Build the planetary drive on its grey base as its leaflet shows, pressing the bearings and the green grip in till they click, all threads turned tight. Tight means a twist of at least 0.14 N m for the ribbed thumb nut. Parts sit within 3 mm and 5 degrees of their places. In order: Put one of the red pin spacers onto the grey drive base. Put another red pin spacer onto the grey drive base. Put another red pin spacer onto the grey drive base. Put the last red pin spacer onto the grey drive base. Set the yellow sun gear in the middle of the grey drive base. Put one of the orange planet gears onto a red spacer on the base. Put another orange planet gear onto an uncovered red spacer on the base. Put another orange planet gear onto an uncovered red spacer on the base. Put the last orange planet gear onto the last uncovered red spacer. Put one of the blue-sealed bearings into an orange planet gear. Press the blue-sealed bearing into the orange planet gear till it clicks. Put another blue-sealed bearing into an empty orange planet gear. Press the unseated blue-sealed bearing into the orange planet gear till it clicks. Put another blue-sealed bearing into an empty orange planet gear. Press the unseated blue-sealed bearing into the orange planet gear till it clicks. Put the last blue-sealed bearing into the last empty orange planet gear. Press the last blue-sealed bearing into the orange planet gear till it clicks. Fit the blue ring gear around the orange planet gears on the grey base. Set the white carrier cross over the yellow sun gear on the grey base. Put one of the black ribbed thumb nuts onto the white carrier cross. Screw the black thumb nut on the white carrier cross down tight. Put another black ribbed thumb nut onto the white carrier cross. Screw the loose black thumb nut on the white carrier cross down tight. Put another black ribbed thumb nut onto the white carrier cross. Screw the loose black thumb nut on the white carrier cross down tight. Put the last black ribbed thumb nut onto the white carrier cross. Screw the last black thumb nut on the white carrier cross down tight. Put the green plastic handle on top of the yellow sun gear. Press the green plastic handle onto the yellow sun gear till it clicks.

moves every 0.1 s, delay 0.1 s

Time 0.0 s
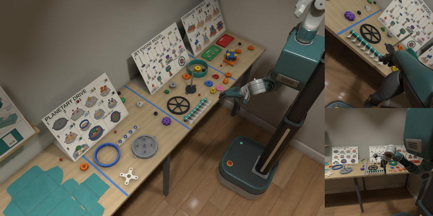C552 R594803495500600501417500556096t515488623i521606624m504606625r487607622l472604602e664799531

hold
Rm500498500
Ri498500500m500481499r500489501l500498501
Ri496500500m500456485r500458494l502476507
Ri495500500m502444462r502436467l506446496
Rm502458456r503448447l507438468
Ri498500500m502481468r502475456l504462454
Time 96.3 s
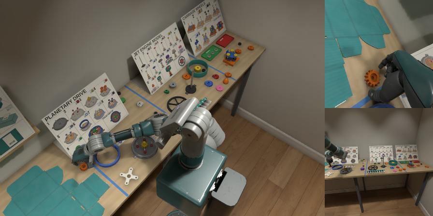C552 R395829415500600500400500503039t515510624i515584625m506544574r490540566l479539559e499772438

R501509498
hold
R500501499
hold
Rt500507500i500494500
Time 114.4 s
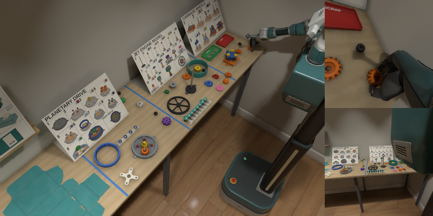C552 R666832654500600500499500600028t515517624i515576625m506543574r490540566l479539559e718738581

Rm500500497r500500497
Rt501513498i501487498m500500497r500500497l501500498
Rt501513498i501486498m500500497l501500498
Rm500500497r500500497l500500498
R500498499t501514498m500500497r500500497l500500498
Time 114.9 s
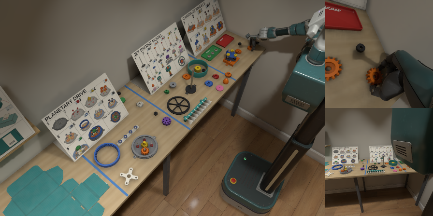C552 R666832654500600500499500600024t515520624i516573625m506544570r490540562l479539556e718738581

R500494499t500512498i500489498m500500497l500500498
R501489498t500507499i500494499m500500497r500501498l500501498
R501481498t500505499i500495499
R500474497500499500500m500501499
R496468492i501494499r499502500l500501500
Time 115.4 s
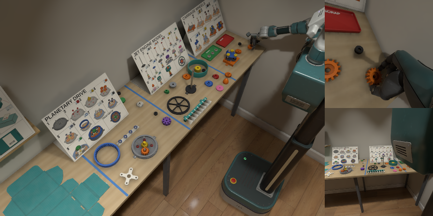C552 R666829654500600500499500600022t515521624i515573625m506544565r490540558l479540553e719735581

R490465483500498500500
R481469469500496500500
R472477456500494500500t500506499i501493499
R468488448500490500500t500508499i501492499r500500499
R467494447499488500500t500509498i501490498m500500499r500501499l500500499
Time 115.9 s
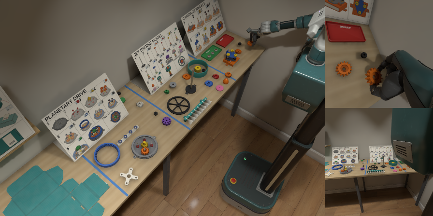C552 R658812642500600500493500600023t515520624i515573625m506545565r490542558l478541552e724725581

R466498446499486500500t500511498i501489498r500501498
R466499446500485500500t501509498i501491498
R466500446500484500500t501505499i501495499
R466499447499484500500r500500501
R466499447499485500500m500500501l501500501
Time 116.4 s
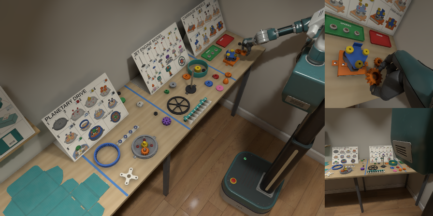C552 R639811614500600501468500595023t515520624i515572625m506545564r490543556l478541551e723728581

R466499447500485501500r500499501e486520503
R466500446500485501500
R466500446500485500500
R467500446500484500500
R467499447500484500500
